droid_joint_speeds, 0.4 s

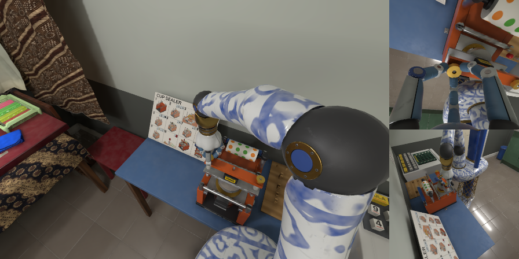R joints -26 17 14 106 -10 62 155, 390 236 1058, 0 -11 -99, -33 -94 10, 25, tips 0 -21 146, 18 11 146, -17 9 146. Torso joints 579. Base. Camera 16 176 1604, 66 21 -72, 31 -95 0

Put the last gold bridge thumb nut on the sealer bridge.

[0.24, -0.10, 0.22, 0.13, 0.02, -0.17, -1.54, 0.74, 0.000, -0.016, 0.001, 0.014, 0.010, 0.001, -0.017, 0.013, 0.001, 0.000, 0.000, 0.000, 0.000]
